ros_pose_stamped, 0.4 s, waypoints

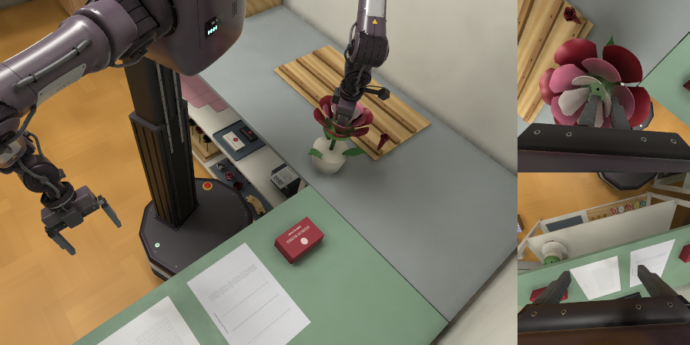R 70 -450 959, 42 0 -91, 42 89 19, 110. L 422 230 1000, -1 18 -98, 21 -96 -18, 21. Base. Camera 569 -635 1822, -25 54 -81, 85 52 8
right_pose: {position: {x: 0.0697, y: -0.4501, z: 0.9586}, orientation: {x: 0.234, y: 0.948, z: 0.050, w: 0.209}}
right_gripper: {position: 0.1100}
left_pose: {position: {x: 0.4217, y: 0.2303, z: 0.9999}, orientation: {x: -0.990, y: -0.104, z: -0.004, w: 0.091}}
left_gripper: {position: 0.0207}
base: {forward: 0.0000, left: 0.0000, turn_left: 0.000}

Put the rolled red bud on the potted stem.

right_pose: {position: {x: 0.0696, y: -0.4503, z: 0.9585}, orientation: {x: 0.233, y: 0.948, z: 0.050, w: 0.209}}
left_pose: {position: {x: 0.4216, y: 0.2271, z: 1.0158}, orientation: {x: -0.991, y: -0.104, z: -0.003, w: 0.090}}
base: {forward: 0.0001, left: 0.0000, turn_left: 0.000}
